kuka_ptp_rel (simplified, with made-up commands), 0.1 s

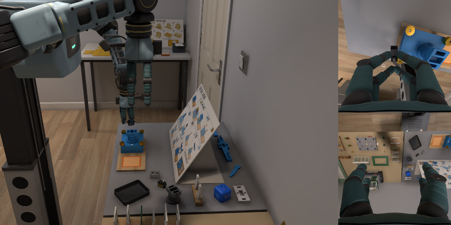R joints 1 97 18 127 -73 101 130, 343 -336 1292, 0 0 -100, 0 100 0, 112, tips 19 -66 131, 19 66 131, -19 66 131, -19 -66 131. L joints 47 67 -104 120 -138 57 -7, 264 258 905, 0 1 -100, 23 -97 -1, 8, tips 19 11 130, 19 -13 130, -19 -5 130, -19 5 130. Torso joints 918. Base. Camera 361 -1054 1572, 7 90 -43, 100 -7 2

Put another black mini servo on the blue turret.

L: PTP_REL {A1 -0.92, A2 -1.69, A3 2.44, A4 0.63, A5 0.68, A6 2.46, A7 10.09}
L: GRIP(0.0)
